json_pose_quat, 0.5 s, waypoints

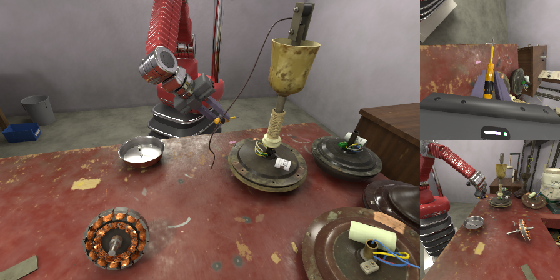R 444 458 129, -57 46 -69, -28 68 68, 23. Camera 1030 728 479, -73 -39 -57, -50 87 4
{"arm": {"position": [0.444, 0.458, 0.129], "rotation": [0.232, 0.241, -0.886, -0.322], "gripper": 0.023}}

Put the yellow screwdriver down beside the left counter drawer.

{"arm": {"position": [0.433, 0.448, 0.095], "rotation": [0.310, -0.040, -0.918, -0.245], "gripper": 0.000}}
